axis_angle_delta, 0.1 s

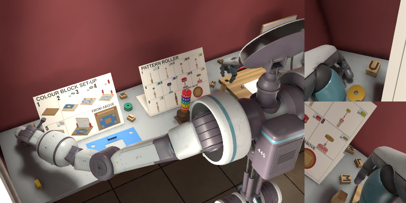R 663 -358 133, 0 0 -100, 98 18 0, 28, tips 21 24 153, 22 91 155, 9 55 93. L 726 790 25, 30 -30 -91, -71 -71 0, 34, tips 23 -21 139, 23 -96 140, 9 -55 94. Base. Camera -611 717 1467, 65 -30 -70, -40 -92 2

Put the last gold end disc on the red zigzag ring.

right position: 0.0 0.0 0.0; gripper: 2.8; thumb: 0.0 0.0 0.0; index: 0.0 0.0 0.0; middle: 0.0 0.0 0.1
left position: 0.3 -0.2 -0.4; rotation: 0.94 0.26 0.20 0.1; gripper: 3.4; thumb: 0.0 0.0 0.0; index: 0.0 0.0 0.0; middle: 0.0 -0.1 0.1
base: 0.0 0.0 0.0
